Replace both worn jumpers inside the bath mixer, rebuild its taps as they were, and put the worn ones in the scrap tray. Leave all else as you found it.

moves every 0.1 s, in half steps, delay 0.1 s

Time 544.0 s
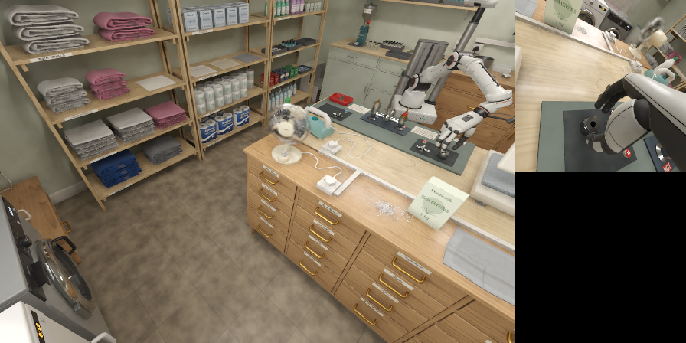C542 R759683506500600499401500483062t521525677i534608678m509608678r486557594l469556585e801604620

R495498504
hold
hold
hold
R500508504t500506500i500494500m500495500
R500520504
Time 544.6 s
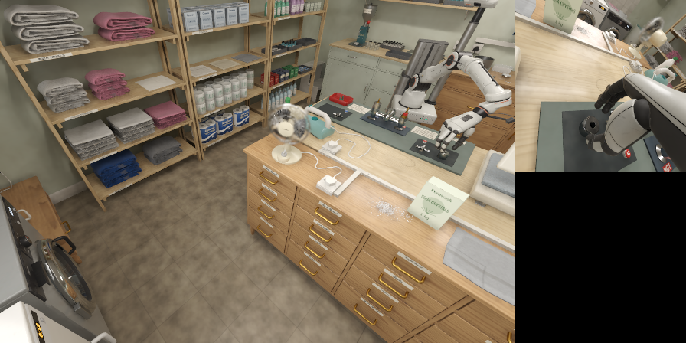C542 R758683507500600499401500483062t521525677i534608678m509608678r486557594l469556585e801604620

R501530502500498500500t500506500i500494500m500495500
R501534502t500505500i500493500m500495500
R499532503t500505500i500493500m500495500
R499522503t500505500i500493500m500495500
R499510503t500505500i500493500m500495500
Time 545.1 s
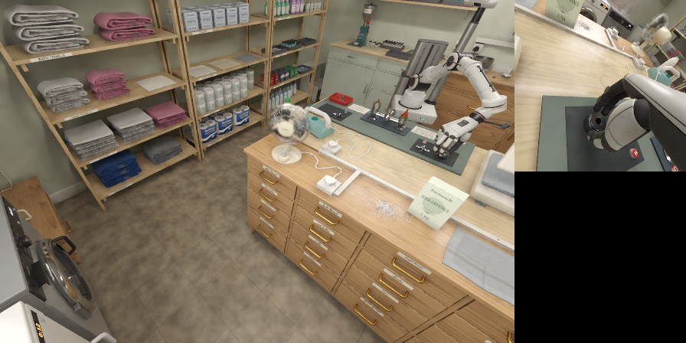C542 R758691507500600499402500482044t521533677i534597679m509600678r486557594l469556585e801605619

Rt500501499i500498499m500495500
Rt500502499i499497499m500499500
Rt501508498i499496499m500499499r500500498l501500499
Rt501513498i499494499m500498499r500500496l501501496
Rt501512498m500497499r500500496
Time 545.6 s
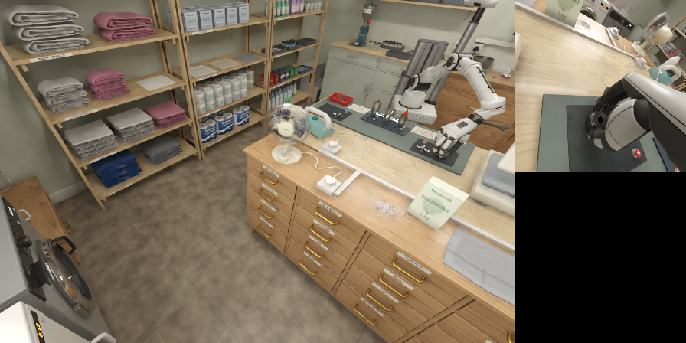C542 R758693507500600499402500482039t521534677i534594678m509596678r486557593l470556584e801606619

Rr500500496l501501496
Ri499493498r500500496l501501497
R499496503m500496498r500501496l501501497
R499484503t501511498r500501496l500501497
R497470508r500501496l500500497
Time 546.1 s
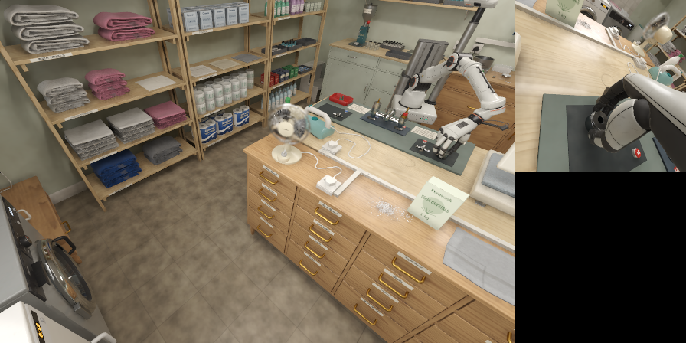C542 R758692507500600499402500482038t521535677i534594678m509596677r486557587l470558578e801606619

R492454523500498500500t501512498m500496499r500501496l500501497
R484442541i499493498r500501496l500501497
R477436561500498500500t502514497i499492498m500495499l500501497
R471438578500498500500r500502498
R466442587502498499500r499502498
